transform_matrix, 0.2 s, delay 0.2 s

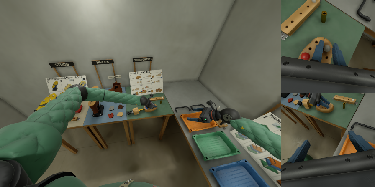R 618 -315 240, 44 63 -64, 82 -57 0, 104. L 827 -46 60, 45 -56 -70, -78 -63 0, 25. Base. Camera 146 8 824, 74 11 -66, 14 -99 0
right matrix: 0.369 0.818 0.441 0.618 0.526 -0.575 0.627 -0.315 0.766 0.001 -0.642 0.240; gripper: 0.104
left matrix: 0.439 -0.779 0.449 0.827 -0.542 -0.627 -0.559 -0.046 0.717 0.002 -0.698 0.060; gripper: 0.025
base: 0.000 0.000 0.000

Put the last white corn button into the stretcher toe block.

right matrix: 0.368 0.818 0.441 0.618 0.526 -0.575 0.627 -0.315 0.767 0.001 -0.642 0.241
left matrix: 0.418 -0.806 0.419 0.881 -0.562 -0.592 -0.578 -0.064 0.714 0.006 -0.700 0.093; gripper: 0.028
